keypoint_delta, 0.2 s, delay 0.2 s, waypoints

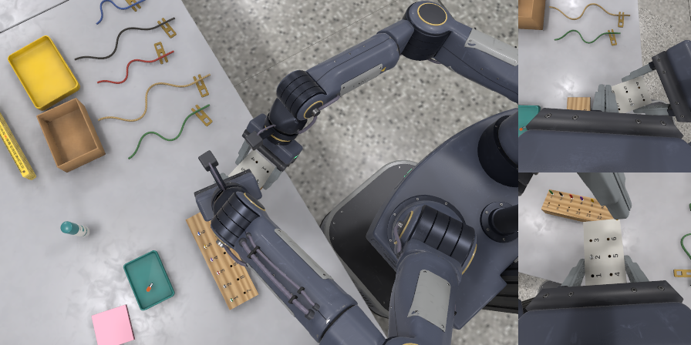R -17 913 228, -39 82 -43, -74 0 67, 69. L -83 859 196, -21 85 48, 91 0 40, 0. Camera 999, -1 97 24, 100 1 0

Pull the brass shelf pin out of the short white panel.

R519504466446500527501499537 L457500454468500487480500485
